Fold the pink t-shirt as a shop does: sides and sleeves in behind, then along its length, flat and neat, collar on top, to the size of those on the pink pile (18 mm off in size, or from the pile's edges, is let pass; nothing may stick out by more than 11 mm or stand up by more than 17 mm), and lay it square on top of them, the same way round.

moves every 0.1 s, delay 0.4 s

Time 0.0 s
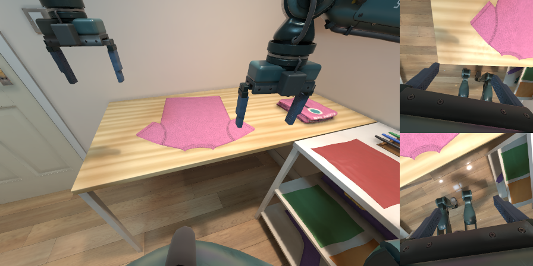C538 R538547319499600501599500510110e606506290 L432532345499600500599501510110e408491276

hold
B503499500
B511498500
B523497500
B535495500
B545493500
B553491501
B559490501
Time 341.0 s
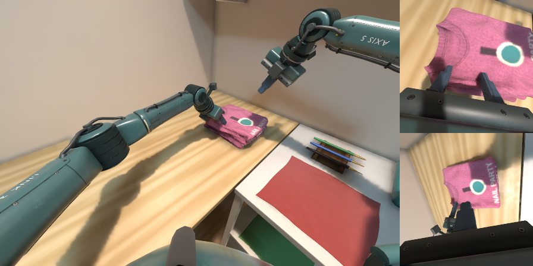C538 R555550375474588541562547437000e610516292 L522591388545577546570501429059e450552305

L503501504
L503501503
L502500503
L502500503
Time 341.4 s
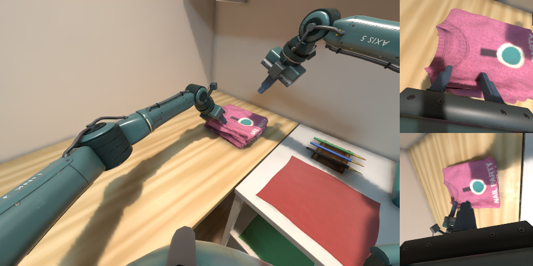C538 R555550375474588541562547437000e610516292 L522591389545577545570500429059e452552305

hold
L501501501
L501501501
hold
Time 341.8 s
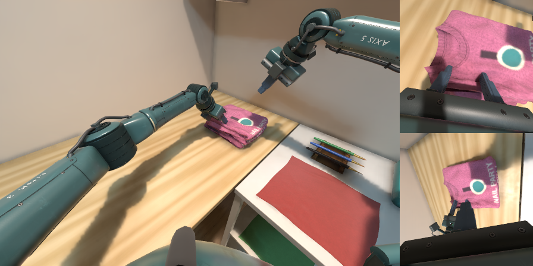C538 R555550375474588541562547437000e610516292 L523591390545577545570501429059e455551304

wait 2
L500501500
L500501500500501500500
L499501499
L498501498500502500500
L497501497500502500500
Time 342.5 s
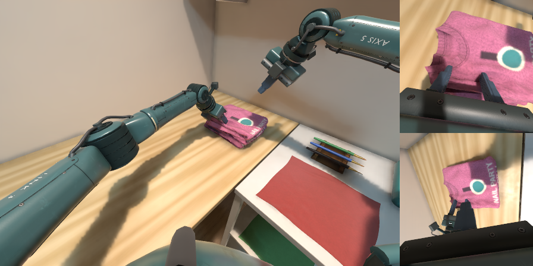C538 R555550375474588541562547437000e610516292 L523591391545577545570500429059e456551304

L497501497500502500500
L497501497500503500500
L496502497
L496502497499502500500
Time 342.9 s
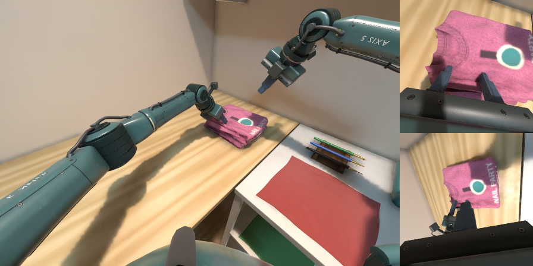C538 R555550375474588540562547437000e610516292 L523591390546577545569501427059e454552304

L496501497499502500500
L497501497500502500500
L497502498500502500500
L498502499
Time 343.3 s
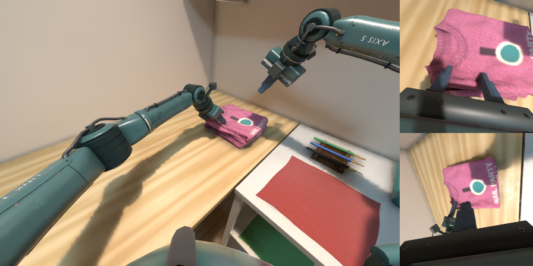C538 R555550375474588540562547437000e610516292 L522591389548576543567501425059e451553305

L498501499
hold
L499502500
hold
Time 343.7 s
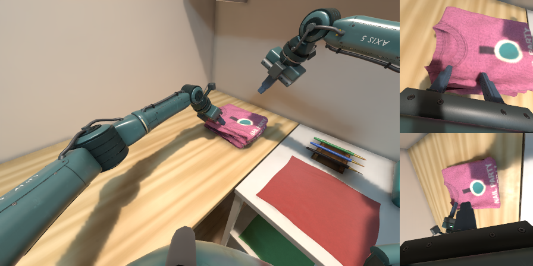C538 R555550375474588540562547437000e610516292 L521591388550576542564500423059e449553305

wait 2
L499495500
L499488499499500501503
L498482498
L497479496500500500506
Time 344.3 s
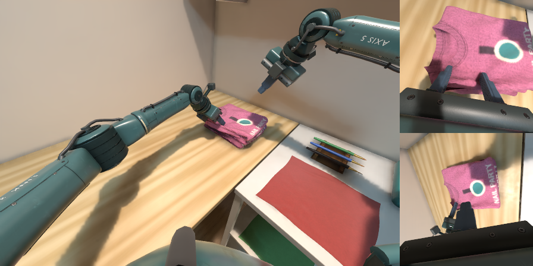C538 R555550375474588540562547437000e610516292 L521591388550576542564500423059e449554305

L491479491
L484480486501501500504
L483485483503505500500
L484491483505508499500
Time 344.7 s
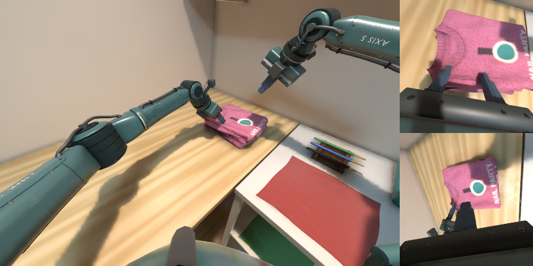C538 R555550375474588540562547437000e610516292 L520587387549577541564500423062e448551305

L486495483506511499500
L486495484507512499506
L487495484507512500500
L486496484507512500503e474504492
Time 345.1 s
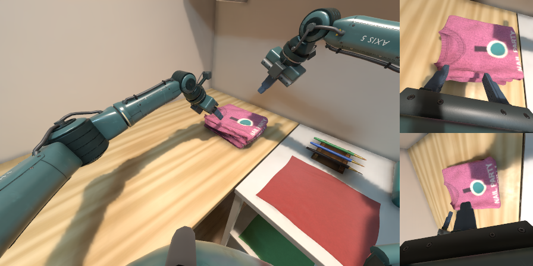C538 R555550375474588540562547437000e610516292 L515579382550576542562502422071e437550305

L486495484507512499500
L487496484507512499503
L488497484507512499500
L488497484507512500503
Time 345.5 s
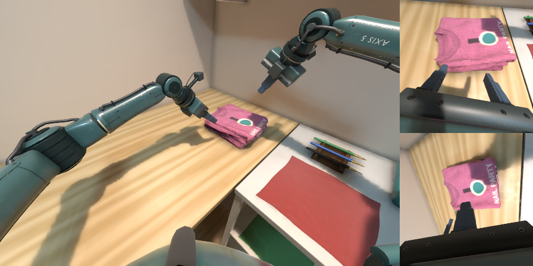C538 R555550375474588540562547437000e610516292 L509577375557571540548510413077e424554302

L488497484507512500500
L489496485508512499503
L489497485508512499500
L489498485507512499503
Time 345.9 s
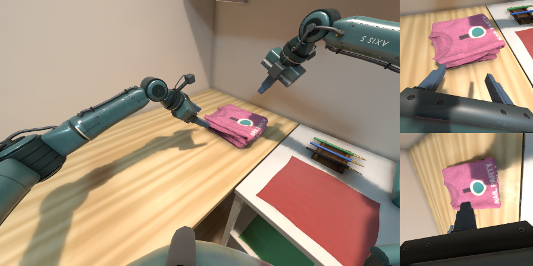C538 R555550375474588540562547437000e610516292 L503575368565567536532519407083e414556298

L490498485507512500500
L491498485507512500503
L492498486507512499500
L492498487507512499503
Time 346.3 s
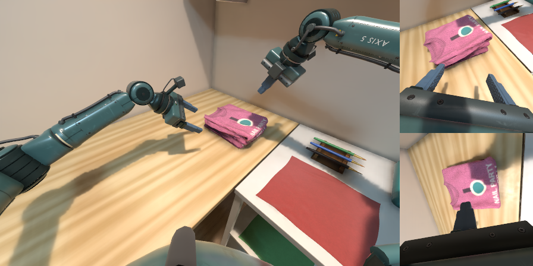C538 R555550375474588540562547437000e610516292 L498574361571562532516530406089e407560293

L493499486507512499500
L493499486507512500503
L494499487508512500500e493500495
L495499488508512499503
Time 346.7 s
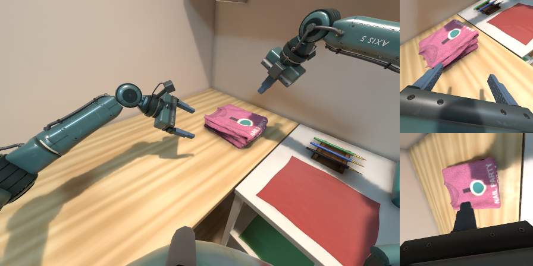C538 R555550375474588540562547437000e610516292 L494573355577559525499540408095e402562289

L496499488507511499500
L497499488507511499503
L498500490507511500500
L499500491506510500500
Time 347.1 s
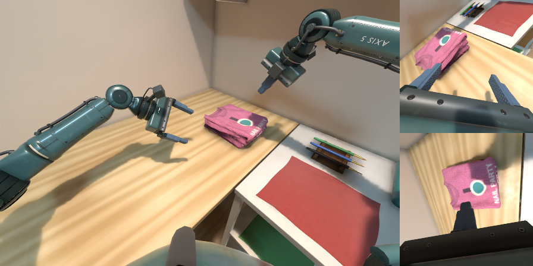C538 R555550375474588540562547437000e610516292 L491572349581557516483549415101e399564286

L500500492505508500500
L500500493504507499503
L500500495503506500500
L500500497503505500500
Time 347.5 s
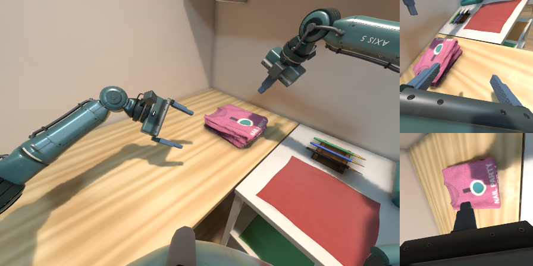C538 R555550375474588540562547437000e610516292 L490572344583554509470558425107e397565285

hold
L500500499
hold
hold
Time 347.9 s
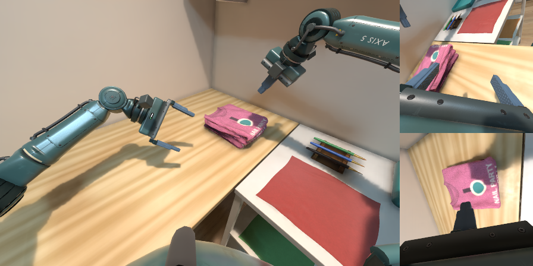C538 R555550375474588540562547437000e610516292 L490572341584554503462563432110e398567285

L500499502502499500500
L500498504505497501500
L500497506507495501500
L501497508509494501500
L503497511510494501500
